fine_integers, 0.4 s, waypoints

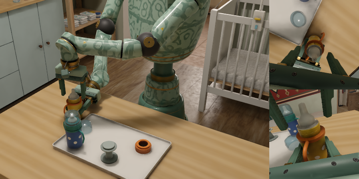R 538 76 44, 86 47 -20, 48 -88 0, 53. L 537 76 117, 0 0 -100, 62 -79 0, 75. Base. Camera 979 1089 763, -51 -70 -50, -81 59 1
53833,7602,4391,-21442,-5551,-17554,5310,53670,7641,11657,29667,10260,49,7550,0,0,0

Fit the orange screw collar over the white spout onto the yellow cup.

53827,7612,4402,-21444,-5547,-17566,4331,53334,8541,14194,29668,10258,81,7550,21,1,-5
